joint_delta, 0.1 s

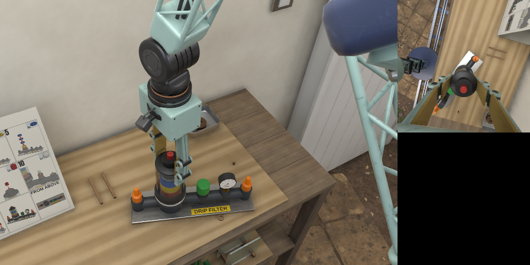R joints -16 29 130 0 21 -82, 571 154 1033, 0 0 -100, 99 14 0, 73. Torso joints 220. Base. Camera 42 434 1805, 56 -38 -73, -51 -86 5

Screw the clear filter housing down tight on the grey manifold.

R499500503497493705491 B500500500
